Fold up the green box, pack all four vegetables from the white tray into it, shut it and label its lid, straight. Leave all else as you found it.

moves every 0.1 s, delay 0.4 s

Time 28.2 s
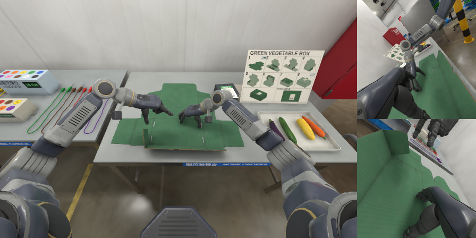C550 R516643362500600501406499535089t515495625i521598626m503600624r488600622l472600605e587601293 L479611345525597505406526480069t515512623i515399625m506457574r490460566l479461559e394593285 E500550

L500500502t499492501i500502500
Rt500506501 L492502513500497501500t499485501i500511500
Rt500505501 L483505525500494502500t500485498
Rt500504500i501500500m501497501 L479506531499493503500t500487492i500507498
Rt500503500 L478506532499493503500t501487484i500509487e501490509
Ri500501500m501498501 L478506532499493503500t501490485i501512482e502489510
Rt499502501 L478506532499493503500t500495491e504490511
Ri500501500 L478506532499493503500t500498497e505491511
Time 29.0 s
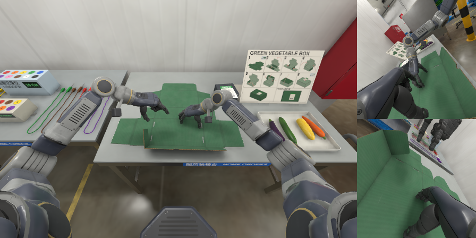C550 R516643362500600501406499535088t515496625i521596626m503601625r488600622l472600605e587601293 L475612351524597506406525475050t515498624i515409626m506457574r490460566l479461559e395593286 E500550

Rt500501500 L478506531499493503500t500497499i500501500m500500499e506491512
Rt500502500 L479506531500493503500t500499500i500501500m500500499e508491513
Rt500504500i500499500m501498501 L479506532500493503500i500500499m500499500e509490513
L481513528500494503500t500501500i500500499m500500501
Rt500503501i500501500 L484521523500494502500
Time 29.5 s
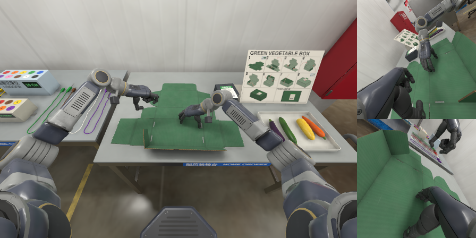C550 R516643362500600501407499535088t515495625i521597626m503600624r488600622l472600605e587601293 L463615369518598506409519462030t516484607i516422607m506457574r490460566l479461559e396587292 E500550

Rt500502501m501498501 L489528517500496502500
L493532511500498501500
Rt500501500 L497534505500498501500
Rt500503500 L500535501
Rt500504501i500499500 L501532500e508510500
